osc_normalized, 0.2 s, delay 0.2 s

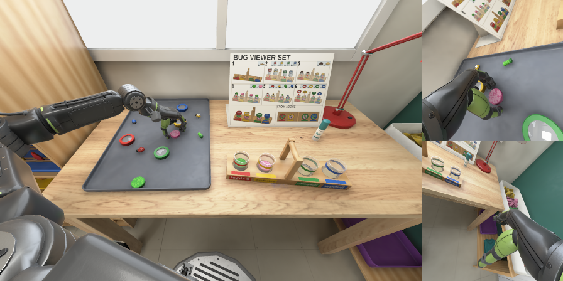R 194 -466 919, 0 0 -100, 99 -14 0, 96, tips 15 -12 123, 21 106 124, 4 106 125, -13 107 122, -28 104 102. L 497 334 762, 1 0 -100, -89 46 -1, 52, tips 15 -13 125, 23 -81 125, 7 -80 125, -10 -40 66, -21 -39 60. Base. Head 20 45. Camera 96 28 1192, 67 24 -71, 34 -94 0

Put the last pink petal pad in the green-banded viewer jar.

[0.000, 0.000, 0.000, 0.000, 0.000, 0.000, -1.00, 0.000, 0.000, 0.000, 0.000, 0.000, 0.000, 0.000, 0.000, 0.000, 0.000, 0.000, 0.000, 0.000, 0.000, 0.000, 0.004, -0.005, -0.002, 0.000, 0.000, 0.000, -0.08, 0.000, 0.000, 0.000, 0.000, 0.000, 0.000, 0.000, 0.000, 0.000, 0.000, 0.000, 0.000, 0.000, 0.000, 0.000, 0.000, 0.000, 0.000, 0.000, 0.000]
